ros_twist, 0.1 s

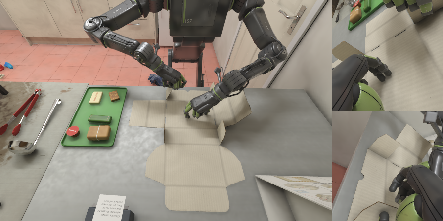R 375 -115 54, 5 14 -99, 24 96 15, 23, tips 17 20 107, 17 73 108, 6 44 74, -10 40 66, -22 39 60. L 501 -15 15, 0 -1 -100, -16 99 -1, 68, tips 15 -3 124, 24 -87 125, 7 -85 124, -10 -40 65, -22 -39 59. Base. Camera 952 -154 588, -63 0 -77, -1 100 1

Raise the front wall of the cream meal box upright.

right_twist: {linear: {x: -0.060, y: -0.102, z: -0.010}, angular: {x: -0.45, y: 0.15, z: 0.61}}
right_gripper: {position: 0.018}
right_thumb: {thumb_x: 0.004, thumb_y: 0.011, thumb_z: 0.001}
right_index: {index_x: 0.004, index_y: -0.021, index_z: 0.002}
right_middle: {middle_x: 0.000, middle_y: 0.000, middle_z: 0.000}
right_ring: {ring_x: 0.000, ring_y: 0.000, ring_z: 0.000}
right_little: {little_x: 0.000, little_y: 0.000, little_z: 0.000}
left_twist: {linear: {x: 0.000, y: 0.000, z: 0.000}, angular: {x: 0.00, y: 0.00, z: 0.00}}
left_gripper: {position: 0.066}
left_thumb: {thumb_x: 0.000, thumb_y: 0.000, thumb_z: 0.000}
left_index: {index_x: 0.000, index_y: 0.000, index_z: 0.000}
left_middle: {middle_x: 0.000, middle_y: 0.000, middle_z: 0.000}
left_ring: {ring_x: 0.000, ring_y: 0.000, ring_z: 0.000}
left_little: {little_x: 0.000, little_y: 0.000, little_z: 0.000}
cmd_vel: {linear: {x: 0.000, y: 0.000}, angular: {z: 0.00}}
